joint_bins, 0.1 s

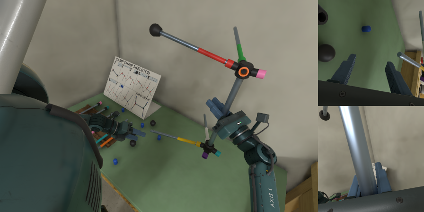R joints 43 25 -39 80 -37 48 -88, 560 -21 381, 19 95 26, 98 -20 2, 18. L joints -13 52 -25 120 22 -26 -94, 411 206 101, 72 -42 -56, 25 -59 77, 58. Torso joints 441. Base. Camera 121 -186 677, 57 55 -61, 74 -67 8

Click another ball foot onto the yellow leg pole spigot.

128 128 128 128 128 128 128 1 134 129 120 134 116 102 121 135 128 128 128 128
